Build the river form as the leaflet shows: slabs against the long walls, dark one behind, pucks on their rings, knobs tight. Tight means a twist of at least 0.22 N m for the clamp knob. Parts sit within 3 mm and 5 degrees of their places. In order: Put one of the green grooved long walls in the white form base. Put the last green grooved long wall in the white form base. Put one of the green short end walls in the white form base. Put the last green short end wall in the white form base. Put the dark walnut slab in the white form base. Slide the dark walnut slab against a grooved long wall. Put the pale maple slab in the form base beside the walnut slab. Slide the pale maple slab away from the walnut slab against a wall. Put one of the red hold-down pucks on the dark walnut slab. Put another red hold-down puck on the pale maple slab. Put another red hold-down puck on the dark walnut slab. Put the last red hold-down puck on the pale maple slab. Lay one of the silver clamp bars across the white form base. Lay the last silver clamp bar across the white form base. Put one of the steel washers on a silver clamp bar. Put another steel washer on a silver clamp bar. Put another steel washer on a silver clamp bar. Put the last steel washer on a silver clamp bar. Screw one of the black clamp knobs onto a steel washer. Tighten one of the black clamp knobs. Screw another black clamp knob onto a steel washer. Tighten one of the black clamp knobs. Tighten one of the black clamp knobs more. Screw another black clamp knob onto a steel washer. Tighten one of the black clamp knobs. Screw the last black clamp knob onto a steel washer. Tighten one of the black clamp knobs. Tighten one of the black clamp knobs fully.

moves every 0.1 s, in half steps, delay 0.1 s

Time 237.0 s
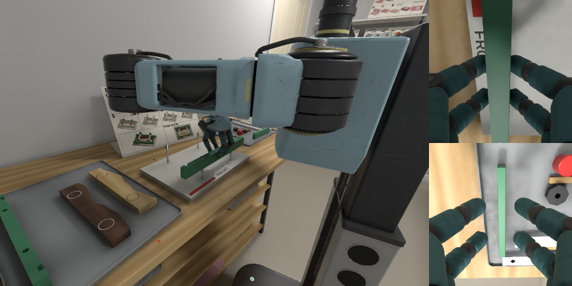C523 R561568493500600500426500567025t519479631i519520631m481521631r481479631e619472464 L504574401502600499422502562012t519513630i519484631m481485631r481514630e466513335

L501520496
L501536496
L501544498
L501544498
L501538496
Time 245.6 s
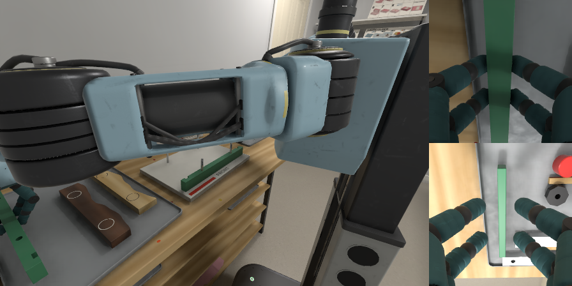C523 R561568493500600500426500567025t519479631i519520631m481521631r481479631e619472463 L397578325499600500559500581013t519514630i519485631m481485631r481514630e466515292

hold
hold
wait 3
L504496501
hold
hold
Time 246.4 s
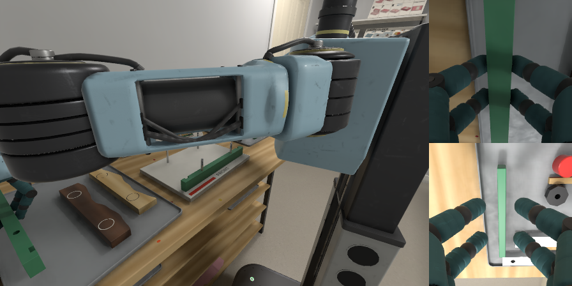C523 R561568493500600500426500567025t519479631i519520631m481521631r481479631e619472463 L397577325500600500559500581013t519514630i519485631m481485631r481514630e466515292

hold
L514490513500506500500
L525482531500514500500
L547468560500528500500e502482491
L564454584500538500500e499476496
L577446601500546500500
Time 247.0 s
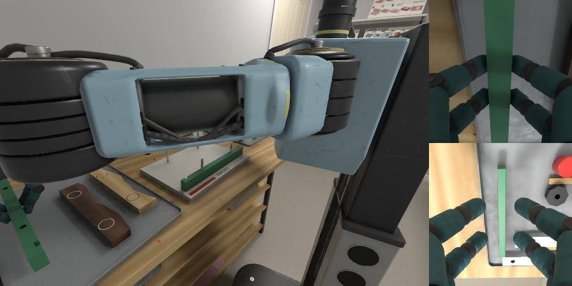C523 R560568493500600500426500567025t519479631i519520631m481521631r481479631e619472463 L401574331499600500566500575013t519514630i519485631m481485631r481514630e467513290

L583442608500550500500
L587446613500552500500
L587450615499552498500
L588462619501554498500
L591472620501556498500
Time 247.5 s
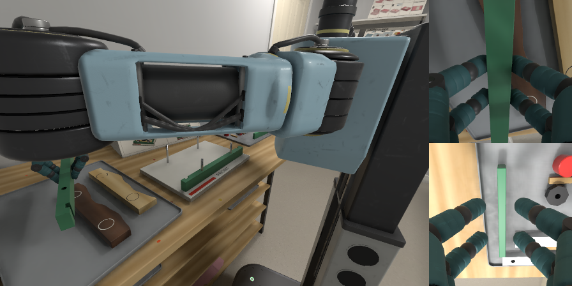C523 R561568493500600500426500567025t519479631i519520631m481521631r481479631e619472464 L417564352499600500587501549013t519514630i519485631m481485631r481514630e465509294

L591484622502556499500
L593494622500556500500
L593498620500556500500
L593500620499556498500e490496586
L593500620502556499500e494492591
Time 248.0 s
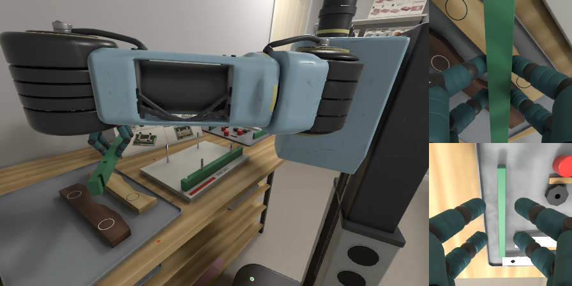C523 R561568493500600500426500567025t519479631i519520631m481521631r481479631e619472464 L434562376499600500599501513012t519514630i519485631m481485631r481514630e463509307

L591502620502556499500e498498598
L591502620502556499500e505502600
L591502620502556499500e511500609
L593502620502556499500
L593500620502554499500
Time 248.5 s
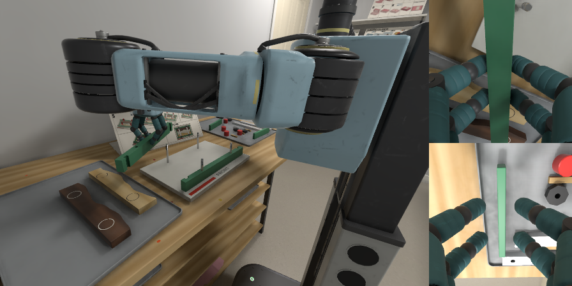C523 R561568493500600500426500567025t519479631i519520631m481521631r481479631e619472464 L452563401499600500597501475012t519514630i519485631m481485631r481514630e464508327

L590500618500554500500
L587500613500552500500
L573502594502544501500
L557500572502534501500
L534500541502520501500
